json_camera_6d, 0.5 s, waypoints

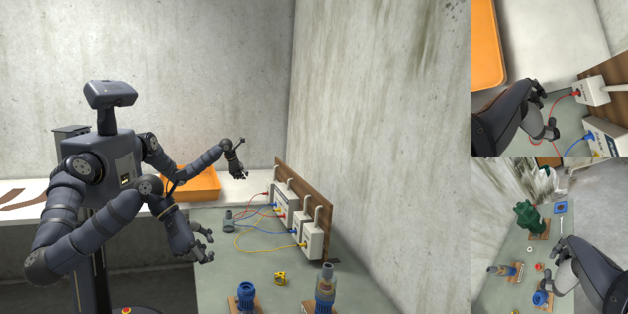R -54 230 787, 72 50 48, 10 61 -79, 13, tips 17 27 106, 17 67 108, 6 43 74, -10 40 66, -21 39 60. L 62 116 1721, 62 77 -17, 18 -34 -92, 28, tips 16 -17 107, 16 -77 108, 6 -44 75, -10 -40 66, -21 -39 59. Base. Camera 748, 2 -96 -27
{"right": {"position": [-0.054, 0.230, 0.787], "rotation": [0.684, -0.616, -0.390, 0.099, 0.608, -0.787], "gripper": 0.013, "thumb": [0.017, 0.027, 0.106], "index": [0.017, 0.067, 0.108], "middle": [0.006, 0.043, 0.074], "ring": [-0.010, 0.040, 0.066], "little": [-0.021, 0.039, 0.060]}, "left": {"position": [0.062, 0.116, 1.721], "rotation": [0.767, -0.539, 0.349, 0.179, -0.343, -0.922], "gripper": 0.028, "thumb": [0.016, -0.017, 0.107], "index": [0.016, -0.077, 0.108], "middle": [0.006, -0.044, 0.075], "ring": [-0.010, -0.040, 0.066], "little": [-0.021, -0.039, 0.059]}, "base": [0.000, 0.000, 0.000]}

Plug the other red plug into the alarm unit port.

{"right": {"position": [-0.054, 0.230, 0.787], "rotation": [0.684, -0.616, -0.390, 0.099, 0.608, -0.788], "gripper": 0.014, "thumb": [0.017, 0.027, 0.106], "index": [0.017, 0.067, 0.108], "middle": [0.006, 0.044, 0.074], "ring": [-0.010, 0.040, 0.066], "little": [-0.021, 0.039, 0.059]}, "left": {"position": [0.043, 0.100, 1.712], "rotation": [0.752, -0.568, 0.335, 0.166, -0.329, -0.930], "gripper": 0.029, "thumb": [0.016, -0.017, 0.107], "index": [0.016, -0.077, 0.108], "middle": [0.006, -0.044, 0.075], "ring": [-0.010, -0.040, 0.065], "little": [-0.021, -0.039, 0.059]}, "base": [0.000, 0.000, 0.000]}
